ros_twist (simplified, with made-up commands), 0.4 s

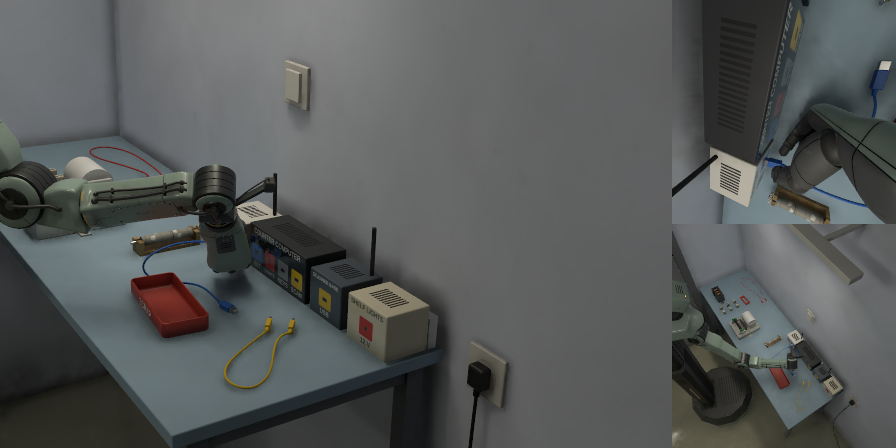R 669 -6 62, 10 96 -25, 12 -26 -96, 9, tips 19 36 148, 21 76 150, 8 53 87, -13 49 79. Base. Camera 431 -1658 747, 24 90 -36, 97 -25 4

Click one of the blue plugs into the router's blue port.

twist: {linear: {x: -0.027, y: -0.013, z: 0.024}, angular: {x: -0.56, y: -0.19, z: 0.05}}
gripper: {position: 0.009}
thumb: {thumb_x: 0.000, thumb_y: 0.000, thumb_z: 0.000}
index: {index_x: 0.000, index_y: 0.000, index_z: 0.000}
middle: {middle_x: 0.000, middle_y: 0.000, middle_z: 0.005}
ring: {ring_x: 0.000, ring_y: 0.000, ring_z: 0.000}
cmd_vel: {linear: {x: 0.000, y: 0.000}, angular: {z: 0.000}}
